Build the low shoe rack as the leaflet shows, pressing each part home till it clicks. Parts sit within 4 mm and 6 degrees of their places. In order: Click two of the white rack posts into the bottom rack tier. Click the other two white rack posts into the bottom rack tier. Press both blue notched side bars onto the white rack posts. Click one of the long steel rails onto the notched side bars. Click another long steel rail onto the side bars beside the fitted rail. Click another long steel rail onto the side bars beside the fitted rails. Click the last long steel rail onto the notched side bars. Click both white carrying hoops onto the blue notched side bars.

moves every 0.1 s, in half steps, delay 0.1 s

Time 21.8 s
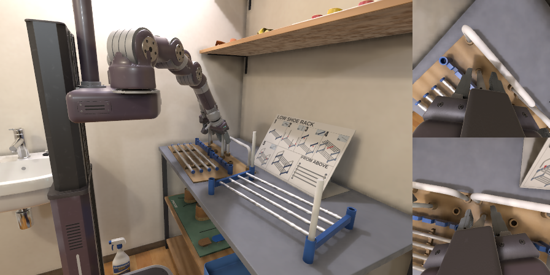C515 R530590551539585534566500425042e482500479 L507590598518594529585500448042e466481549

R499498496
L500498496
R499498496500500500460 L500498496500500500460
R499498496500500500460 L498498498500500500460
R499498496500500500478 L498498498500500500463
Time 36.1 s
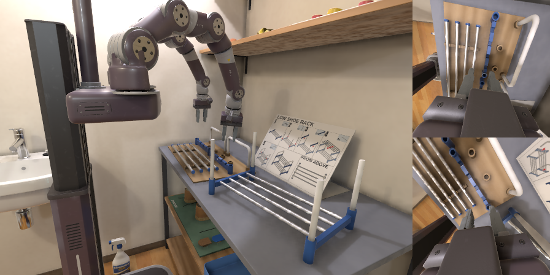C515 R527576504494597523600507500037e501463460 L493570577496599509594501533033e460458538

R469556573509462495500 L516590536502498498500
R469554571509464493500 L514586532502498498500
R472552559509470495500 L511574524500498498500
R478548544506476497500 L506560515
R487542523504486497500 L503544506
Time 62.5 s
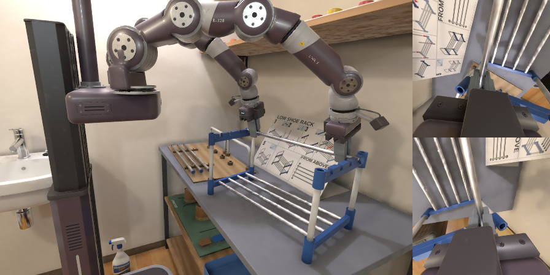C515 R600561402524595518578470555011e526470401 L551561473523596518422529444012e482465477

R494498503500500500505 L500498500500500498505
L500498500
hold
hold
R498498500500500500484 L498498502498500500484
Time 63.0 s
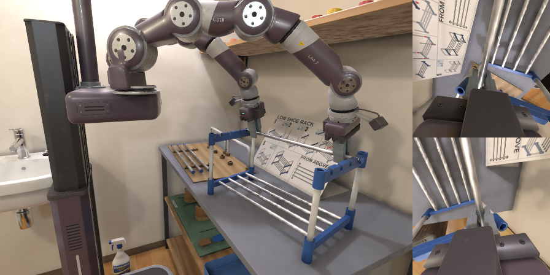C515 R599561403524595518578470555016e526469401 L551561473524595518422530444017e482466477

hold
R496500500
R496506500 L498504502
R496514500 L496512501
R496522500 L496518501
R496528500 L496524501
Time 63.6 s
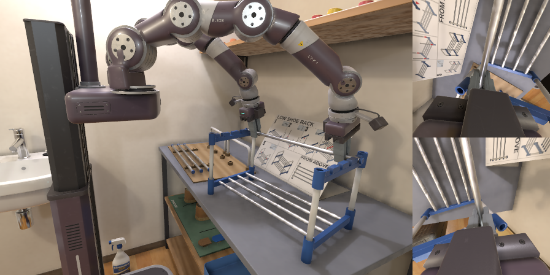C515 R600561403525595518578469555011e526470401 L551562473524595518422530445012e482466477

R496530500 L496526501
R496528500 L496524501
R496522500 L496518501
R496514501 L496512501
R496508501 L496506501
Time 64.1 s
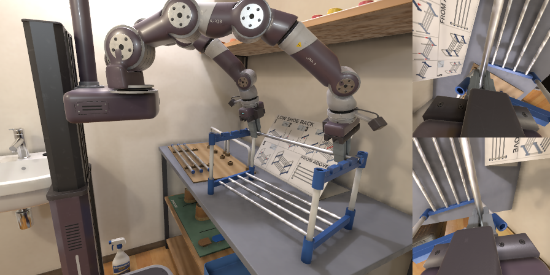C515 R600561403526595518577468555011e527471400 L551562473526595517423531445012e482467477

R496504501500498504522 L496502501
R496502500 L496500501
hold
hold
hold
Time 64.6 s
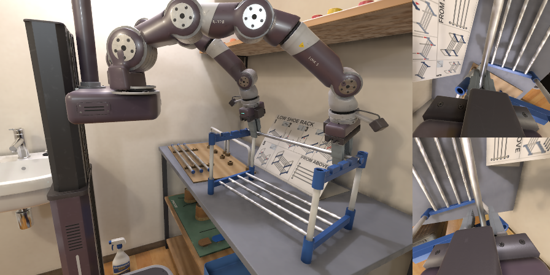C515 R600562402524595518578470556033e526471401 L551562473524596517422529445012e482466477

L496492501
L498484502
L498484500
R496496501
hold
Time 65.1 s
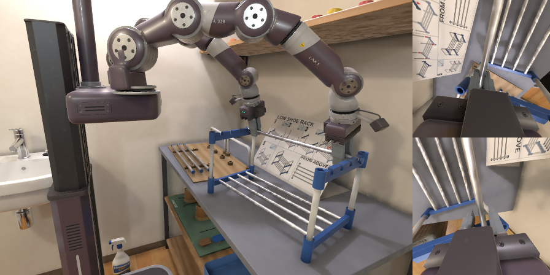C515 R600562402524596518578470556033e526470400 L551560473523596518422529445012e482465477

hold
L498494502
hold
hold
hold
hold
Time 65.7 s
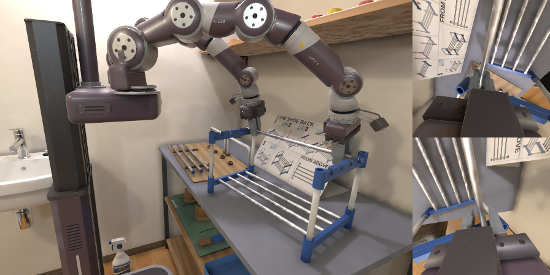C515 R600561403524596518578470556033e526470401 L551560473523596518422529445012e482465477

hold
R493496505
hold
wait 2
L496502500
L496510500498500498522
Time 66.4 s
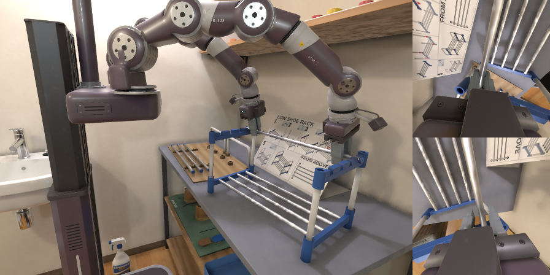C515 R599561403524596518578470556033e526469401 L551560473523596518422529445012e482465477

L496508500
R496498501
hold
R496494501 L496496501
R496476501 L496480501
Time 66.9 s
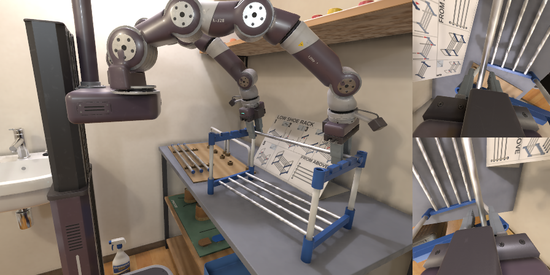C515 R599561403524595518578470556033e526469401 L551561473524596517422530445034e482466477

R496458501 L496460501
R496452501 L496452501
R496454501 L496454501
R498464502 L498464502
R498474500 L498476502
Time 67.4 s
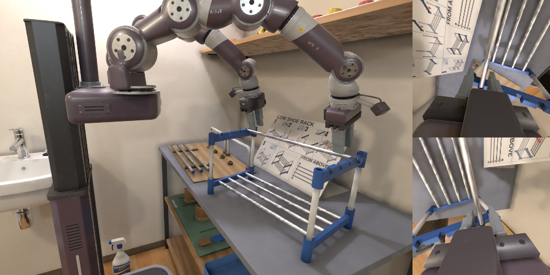C515 R599551403524595518578470556033e524463401 L551552473524595517422530445034e480459477

R498486500 L498488502
hold
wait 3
L496498503
L495498505
L496498503
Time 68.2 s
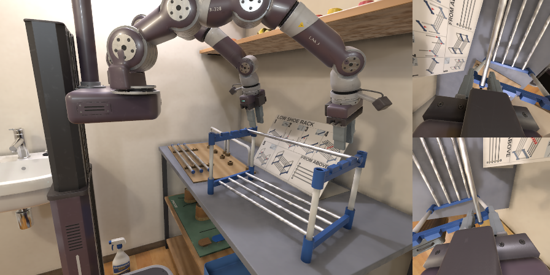C515 R599549403524596518578470556033e524461401 L551550473524596517422529444034e479458478

hold
hold
R475494525498502500500 L481490522500500504500
R452492548498504502500 L464482546499502508497
R431490568497504506500 L449486566497504510500
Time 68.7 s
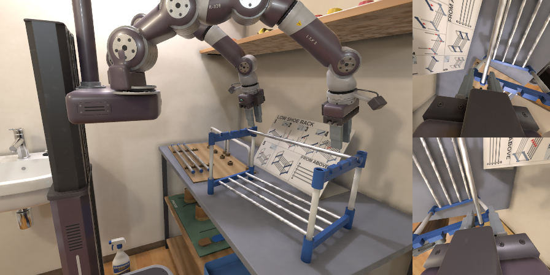C515 R596549406524596517578471555033e523459402 L549549476522596517422528445034e479456479

R422488577497504508497 L440498577497504512500
R420490579497506506500 L440512579496504514500
R422492579497506506500 L442524575496504514500
R422492577497506508500 L442534573498504514500
R422492579497506510500 L444536574497506512500
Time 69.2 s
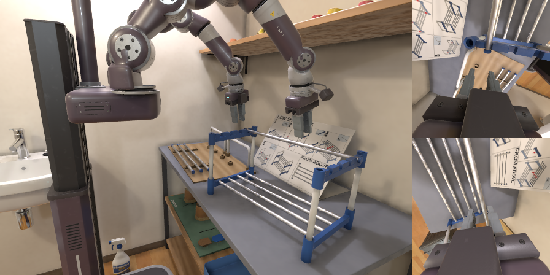C515 R577547427520597513582476552030e514446414 L534552496512598512417517447031e475448490

R420492579497504508500 L444534576495506509500
R419490581497504508497 L442534575497504508500
R419490581497504508497 L442534575497504508500
R419492581497506508500 L444534576495504505500
R422494579499506508500 L446534574495504505500
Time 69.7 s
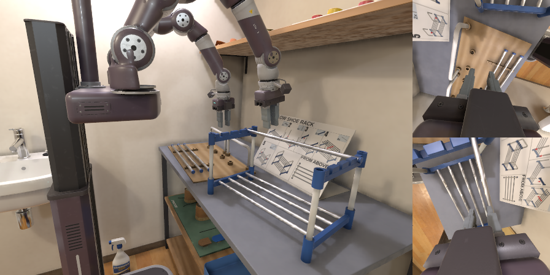C515 R557545448515598509586482548027e504437427 L520561516505600508413508451031e474449503

R422494579499506508500 L446534574496504503500
R422498579497504508500 L446534574496504503500
R422502579497504508500 L444534574496504503500
R422514577497506506500 L444534574496504503500
R424526575497506506500 L446534574496504503500
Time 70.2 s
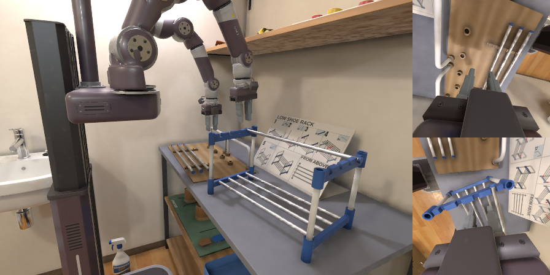C515 R537545469510599506589488544027e495435439 L505571536501600502411502454031e471454518

R431546568499504508500 L447536572498504504500
R438564563499504506500 L447534572500504502500
R445576556499504506500 L448534574500506502500
R447580552500504504500 L446534574500506502500
R449582550500504504500 L448534574
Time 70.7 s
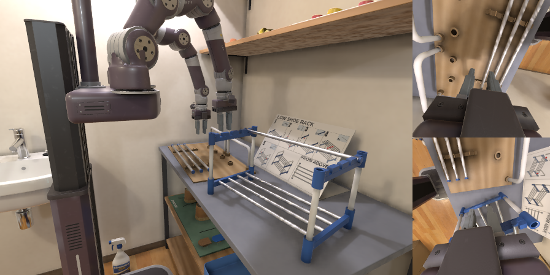C515 R521560487506600503591494540027e491444454 L491581556499600498409498458031e466461534

R449582550500504504500 L448532574502504500497
R450584548500504504500 L448532574502506498500
R450584548500504504500 L448534574504506499500
R450582548500502504500 L451532572
R452578546501502504500 L455530569504504500500
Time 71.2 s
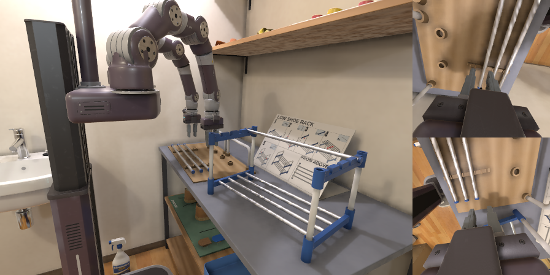C515 R508583501502600500593498537027e487463469 L477591576500600498407499462028e457471549

R461572535501502504500 L463532554
R473562525 L473536535502502498500
R486548512502502500500 L488530519
R496534503502502500500 L498524504
R498518498 L500512498
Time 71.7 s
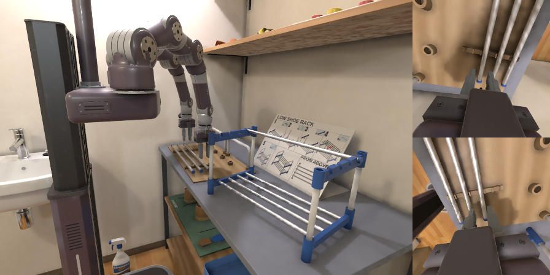C515 R500599508501600500593499536027e483481476 L470600587501600499407500464028e451481557

hold
hold
hold
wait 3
R502500496 L503498494
R503500494
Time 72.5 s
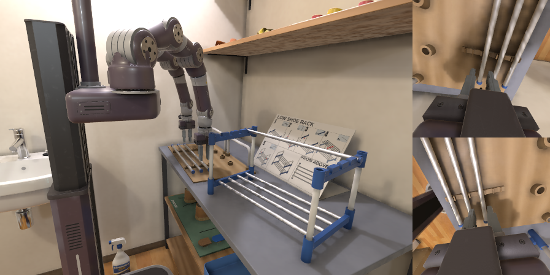C515 R500601508500600500593500536027e483483477 L470601587500600500407500464028e451483557

hold
hold
R500502498 L498500498
R506516497 L497516496
R511534495 L493534495502502502500
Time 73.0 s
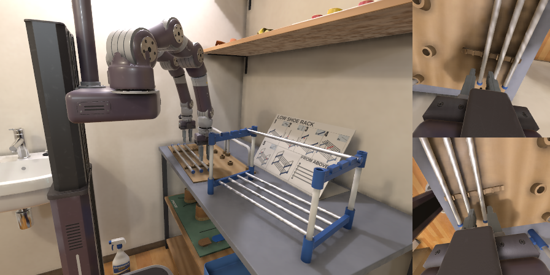C515 R501601508500600500593500536027e484484476 L471602586500600500407500464028e451483557

R507544495 L494544497
R502544496500500500500 L498544498
R500534498 L498534498
R498522498 L498522498
R498510498 L498510498
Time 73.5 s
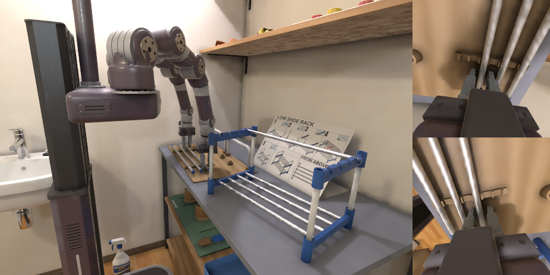C515 R503612508500600500593500536027e485495476 L470612586499600500406499465028e452493557

hold
hold
R500498498500500500473 L500498498500500500473
hold
hold
